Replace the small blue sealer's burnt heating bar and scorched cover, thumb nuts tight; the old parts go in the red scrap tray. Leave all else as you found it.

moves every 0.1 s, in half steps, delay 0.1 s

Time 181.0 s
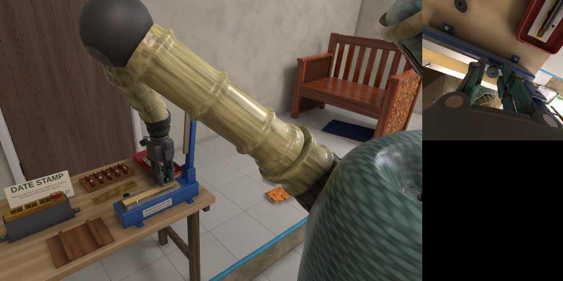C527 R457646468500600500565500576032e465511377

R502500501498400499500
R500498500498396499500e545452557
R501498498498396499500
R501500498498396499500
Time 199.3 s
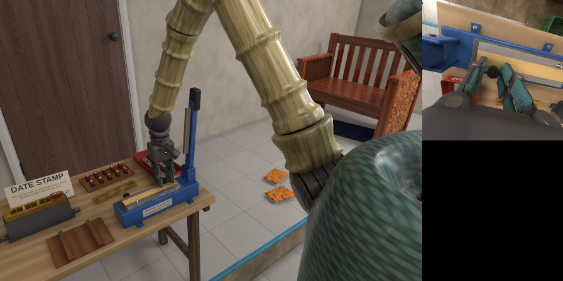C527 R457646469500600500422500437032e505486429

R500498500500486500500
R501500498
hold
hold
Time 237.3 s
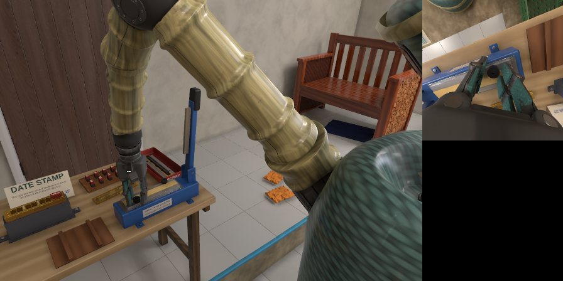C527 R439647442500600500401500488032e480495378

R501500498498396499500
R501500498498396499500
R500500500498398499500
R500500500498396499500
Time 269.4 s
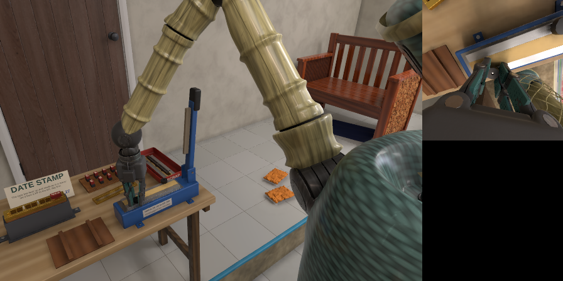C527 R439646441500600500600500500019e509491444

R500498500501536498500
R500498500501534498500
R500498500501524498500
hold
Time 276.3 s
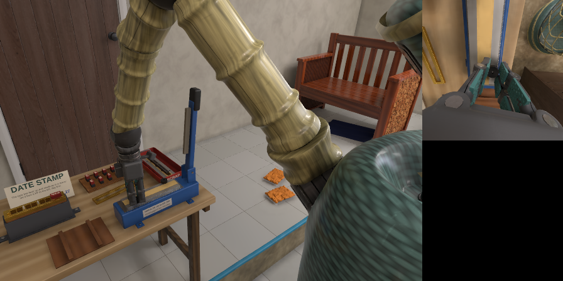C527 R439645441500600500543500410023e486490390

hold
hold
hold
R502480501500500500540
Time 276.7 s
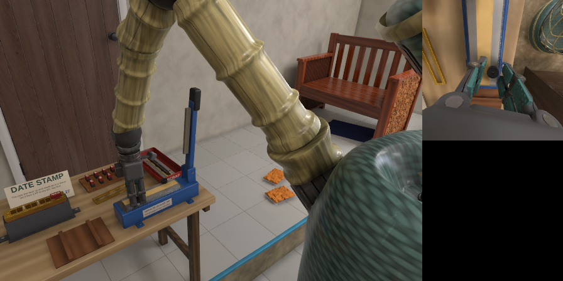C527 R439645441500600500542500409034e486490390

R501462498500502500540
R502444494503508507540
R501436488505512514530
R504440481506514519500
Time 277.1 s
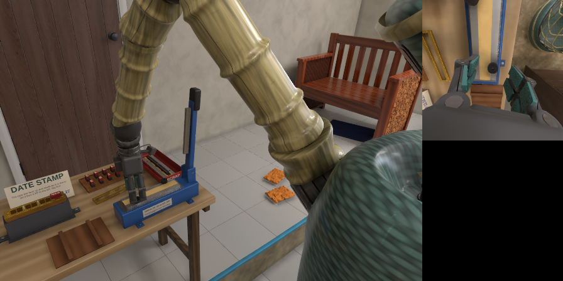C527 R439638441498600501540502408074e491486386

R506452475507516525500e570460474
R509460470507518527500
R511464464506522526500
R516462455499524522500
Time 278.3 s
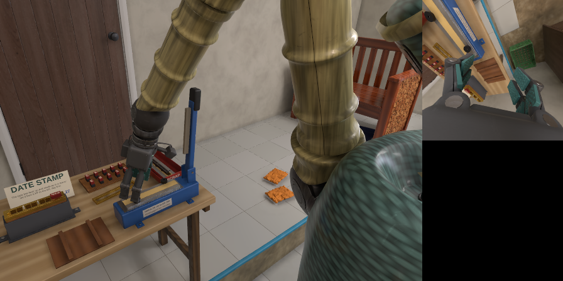C527 R449614414471595507491505400080e528472356

R501498496e502500497
Re499498502
hold
hold
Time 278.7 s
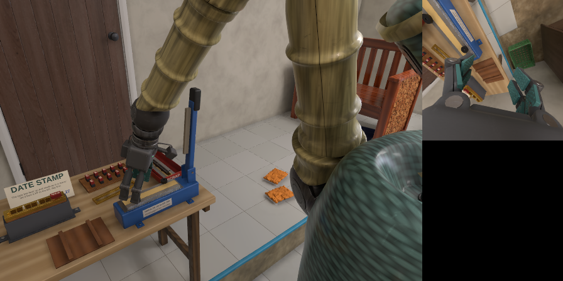C527 R450614412471596506491504401080e529472354

hold
hold
hold
hold
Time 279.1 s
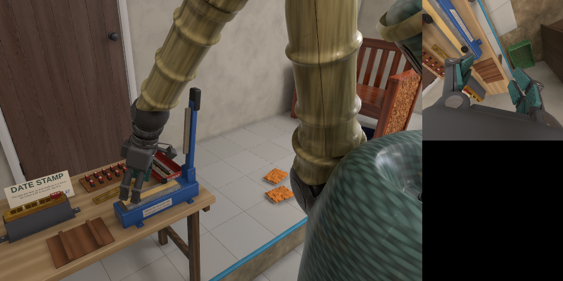C527 R450614412471596506491504401080e529472355

hold
hold
hold
hold
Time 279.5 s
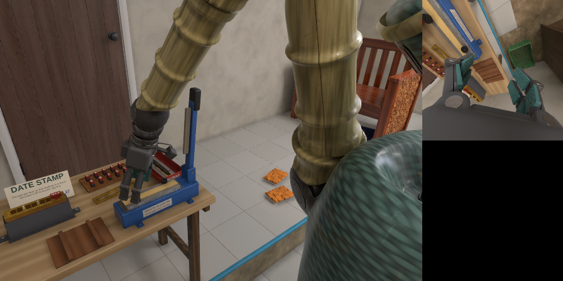C527 R450614412471596506491504401080e529472355

done
